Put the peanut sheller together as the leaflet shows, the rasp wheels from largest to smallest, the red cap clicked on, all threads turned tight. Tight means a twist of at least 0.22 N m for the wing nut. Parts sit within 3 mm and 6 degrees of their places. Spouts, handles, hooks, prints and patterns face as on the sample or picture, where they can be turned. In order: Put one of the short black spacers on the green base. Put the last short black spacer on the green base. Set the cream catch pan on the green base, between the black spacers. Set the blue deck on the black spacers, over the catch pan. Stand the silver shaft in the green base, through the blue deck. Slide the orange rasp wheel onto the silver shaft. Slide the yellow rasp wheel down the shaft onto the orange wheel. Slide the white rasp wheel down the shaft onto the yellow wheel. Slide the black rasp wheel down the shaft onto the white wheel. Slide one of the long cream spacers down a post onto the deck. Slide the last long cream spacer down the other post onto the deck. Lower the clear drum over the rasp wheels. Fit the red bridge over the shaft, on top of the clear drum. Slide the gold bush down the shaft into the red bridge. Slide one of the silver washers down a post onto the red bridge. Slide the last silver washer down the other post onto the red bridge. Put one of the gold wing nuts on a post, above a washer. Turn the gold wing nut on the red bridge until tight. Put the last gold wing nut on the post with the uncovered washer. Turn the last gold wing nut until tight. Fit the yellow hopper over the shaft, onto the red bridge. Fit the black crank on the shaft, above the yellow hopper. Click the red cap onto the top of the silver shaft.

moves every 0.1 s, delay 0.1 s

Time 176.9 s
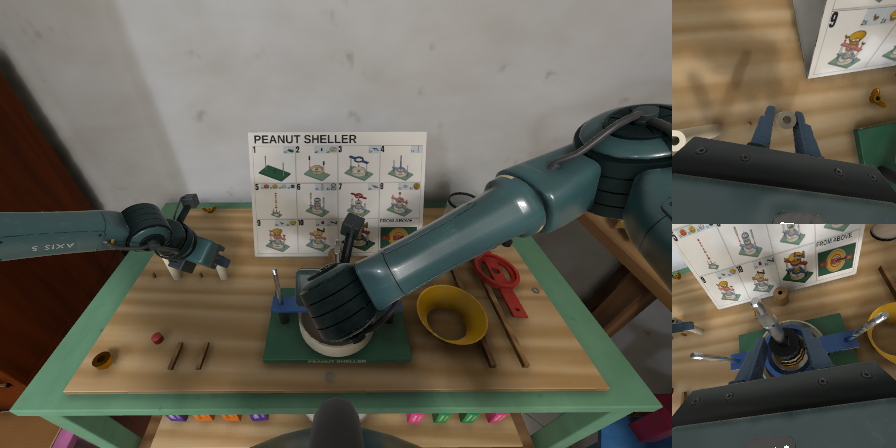C540 R497598336500570571600500499048e563530313 L429620366517587547593501464023e379537288 E500540

L500500500500500500496
hold
L500500500500500500496
hold
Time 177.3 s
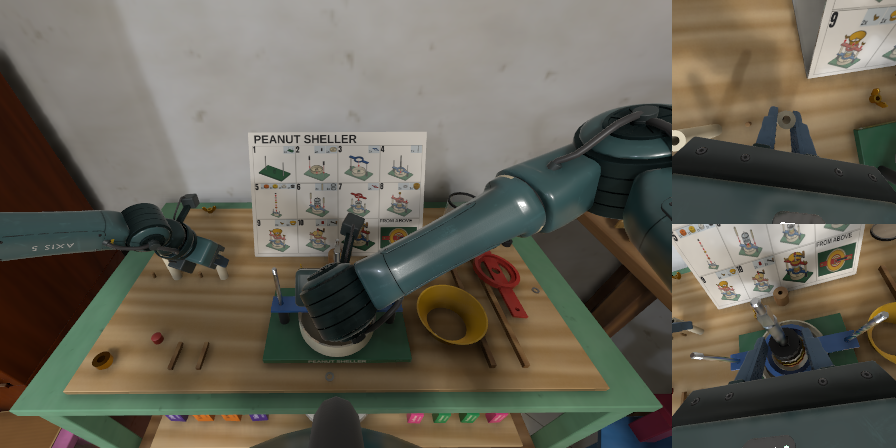C540 R497598336500570571600500499048e563530313 L429620366517587547593501464018e379537288 E500540

hold
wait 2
R500494494e501500500 L500493500e500493500
R501488488e499492499 L500485500
R504482483 L501477499
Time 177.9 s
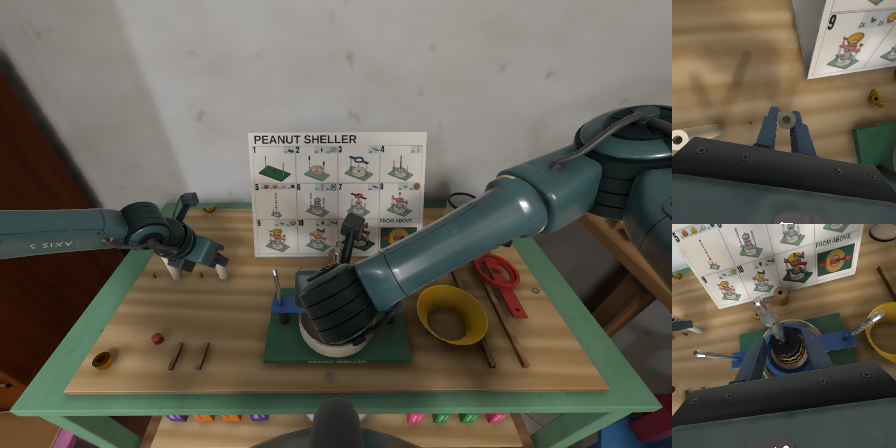C540 R497595333500570571600500499048e563529313 L429618366518587547593501464018e379535287 E500540

R509479481500501500500 L504474496500502501500
R525478485499502500500 L514470489499507501500
R541481493499503500500 L524469482499512501500
R548489507499504500500e551489483 L530468478498514501500
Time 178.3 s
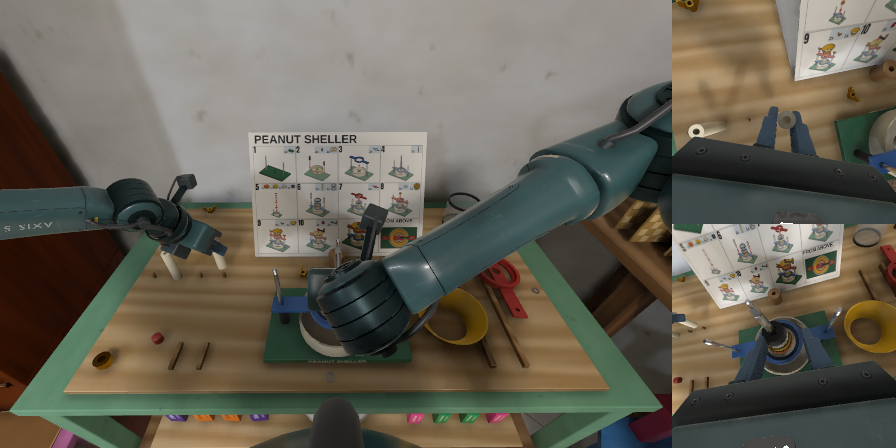C540 R507586327502571571600500497048e574523310 L435605361521587544589502455018e377531285 E500540

R547497521499504500500e551494479 L532469476498515501500
R542504533499504500500e545501479 L532469476499516500500
R538509538499505500500e535506482 L532469475499516500500
R535511541499505500500e526507485 L532469475499516500500
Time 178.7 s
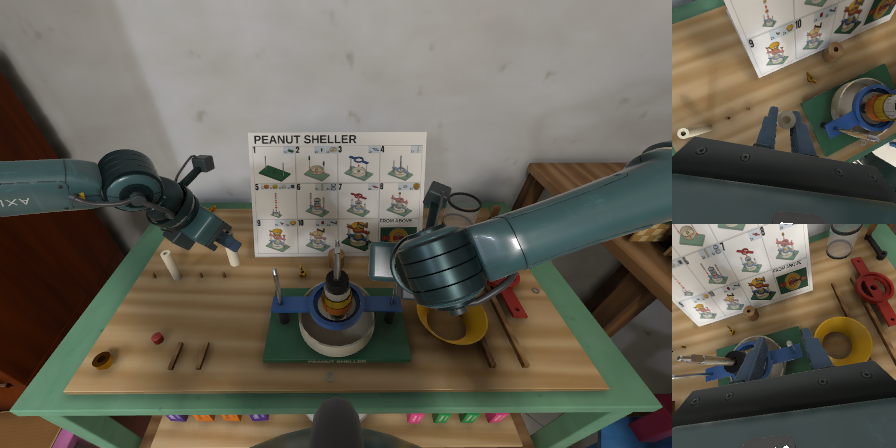C540 R526587339506572569600501490048e593523301 L449591351530588537577501436018e377525283 E500540

R534512541499505500500e522507487 L533469475500516499500
R534512541499505500500e516508490 L533469476500516499500
R534512541499505500500e513508492 L532470476500516499500
R534512542500505500500e508507495 L530474477501515498500
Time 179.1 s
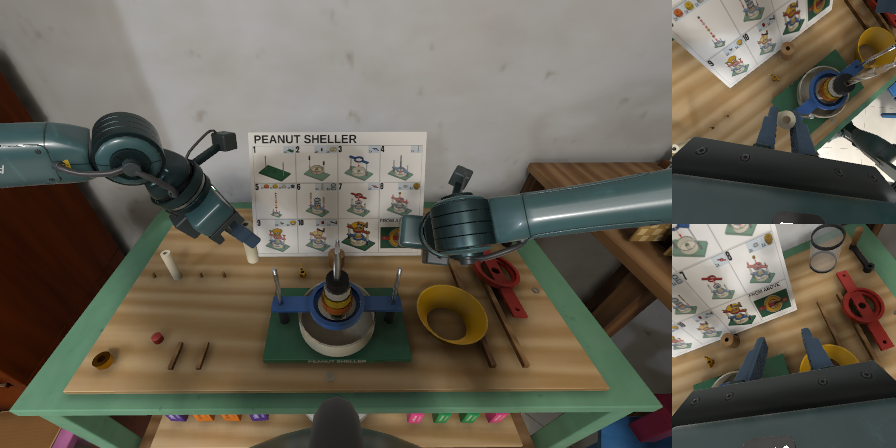C540 R541593357512573567599500483048e601526296 L463578340538588529559501419018e380520284 E500540

R534512541500505500500 L526481480501513498500
R534511541500505500500 L515495488e504495503
R534511541500505500500 L505507496500503499500e502499502
R533512541499505500500 L501509500
